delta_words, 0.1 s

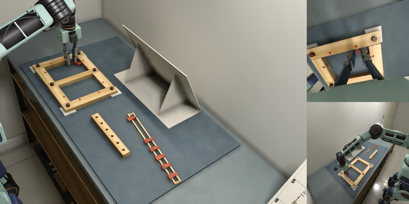R -310 937 1274, -1 100 2, 79 0 62, 20. Base. Camera 974, 7 68 73, 99 -10 0

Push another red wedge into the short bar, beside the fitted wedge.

R down 1 away 1 tipaway 2 tipleft 2 close 2 B500500500
